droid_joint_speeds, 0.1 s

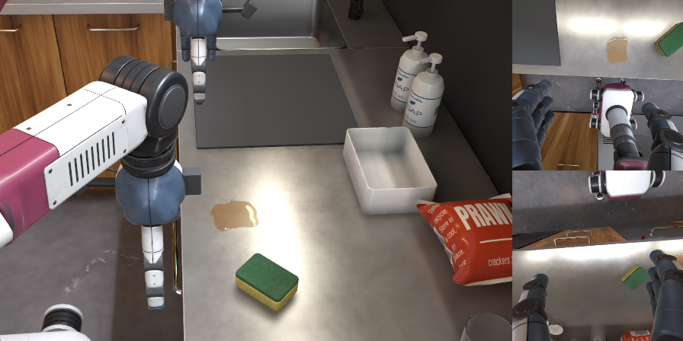R joints 151 42 57 111 129 85 145, 444 -204 261, 0 0 -100, 0 100 0, 126, tips 0 -75 145, 23 74 147, 0 74 147, -23 74 147. L joints 151 29 49 93 -44 -83 131, 514 189 284, 0 0 -100, -3 -100 0, 117, tips 0 69 146, 23 -66 147, 0 -66 147, -23 -66 147. Torso joints 206. Camera 485 -738 846, 11 76 -65, 99 -11 4

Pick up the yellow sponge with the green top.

[0.00, -0.01, 0.00, 0.00, 0.00, 0.00, 0.00, 0.00, 0.000, 0.000, 0.000, 0.000, 0.000, 0.000, 0.000, 0.000, 0.000, 0.000, 0.000, 0.000, -0.44, -0.39, 0.28, -0.30, -0.08, 0.10, -0.26, 0.21, 0.000, -0.028, 0.002, 0.000, 0.054, 0.001, 0.000, 0.054, 0.001, 0.000, 0.054, 0.001, 0.000]
